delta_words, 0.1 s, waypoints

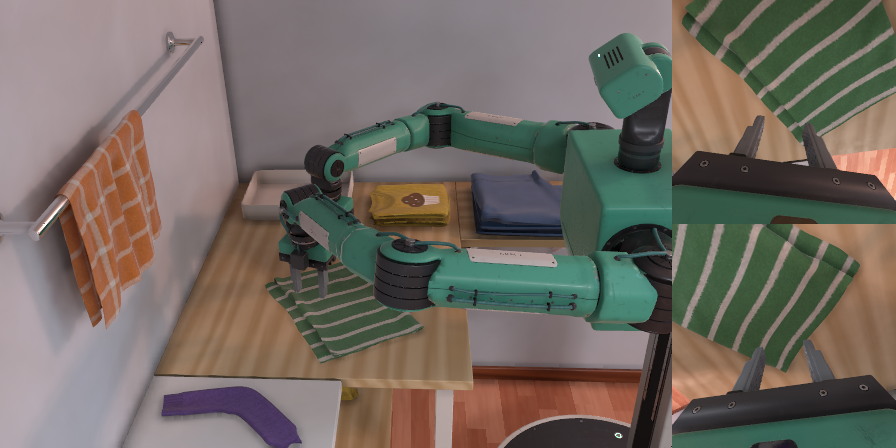R -66 921 1455, 0 100 0, -91 0 42, 50. L -107 918 1269, 0 100 0, 91 0 -42, 51. Base. Camera 1807, -3 51 86, 100 6 0

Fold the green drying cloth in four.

R right 22 up 3 near 13 cw 9 open 1 L left 3 up 2 away 11 cw 8 open 2 B501500500
